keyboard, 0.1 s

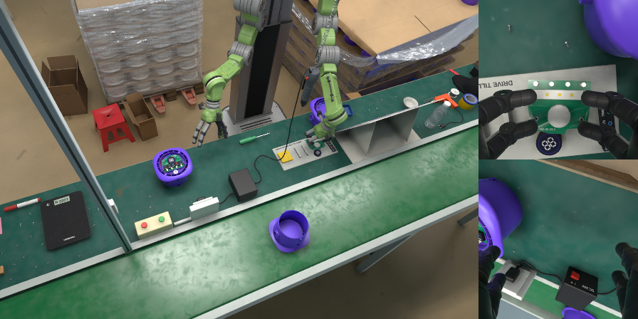R -30 1265 917, -3 89 -45, 75 32 58, 126, tips 18 -74 147, 18 74 147, -18 74 147, -18 -74 147. L 479 1364 1009, -5 98 20, 96 0 27, 44, tips 18 30 131, 18 -30 131, -18 -30 131, -18 30 130. Base. Camera 1400, 6 84 54, 100 -8 0

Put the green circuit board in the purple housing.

L> d1 f6 x1
